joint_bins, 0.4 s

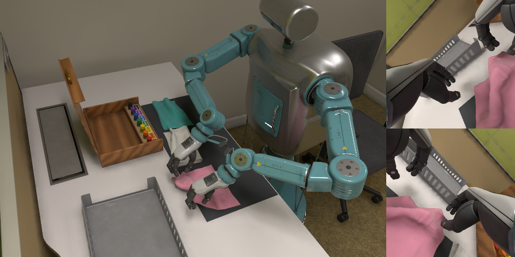R joints 90 -4 -93 80 -146 78 -92, 569 111 65, 11 4 -99, 99 7 11, 26, tips 15 26 124, 21 68 125, 4 67 125. L joints 89 62 -91 114 40 -54 66, 573 261 70, 11 -4 -99, -99 7 -11, 26, tips 15 -26 125, 21 -67 126, 4 -67 125. Torso joints 199. Base. Camera 913 838 955, -35 -67 -65, -91 42 5

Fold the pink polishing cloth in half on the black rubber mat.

130 127 134 118 144 126 115 69 128 128 128 128 128 128 128 128 128 132 125 128 122 147 122 116 68 128 128 128 128 128 128 128 128 128 128 128 128 128
